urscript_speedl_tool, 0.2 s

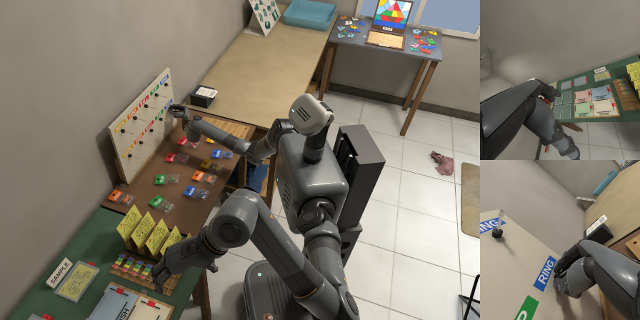R -347 1166 1511, -91 0 41, 41 0 91, 9, tips 15 36 122, 25 61 125, 6 62 125, -13 54 121. L -107 743 378, 0 100 0, 99 0 15, 96, tips 17 13 122, 29 -106 123, 6 -107 125, -18 -107 121. Base. Camera 2098, 1 71 70, 100 -1 0

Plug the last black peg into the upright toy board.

speedl(in_tool([0.000, 0.012, -0.011, 0.00, 0.00, 0.00]), a=5) # right
rq_move(222) # right
set_thumb([0.000, -0.011, 0.000]) # right
set_index([0.001, 0.013, -0.003]) # right
set_middle([0.000, 0.016, -0.003]) # right
set_ring([0.000, 0.014, 0.000]) # right
speedl(in_tool([0.006, -0.004, 0.002, 0.00, 0.00, 0.00]), a=5) # left
rq_move(0) # left
set_thumb([0.000, 0.000, 0.000]) # left
set_index([0.000, 0.000, 0.000]) # left
set_middle([0.000, 0.000, 0.000]) # left
set_ring([0.000, 0.000, 0.000]) # left
set_base([0.000, 0.000, 0.01])
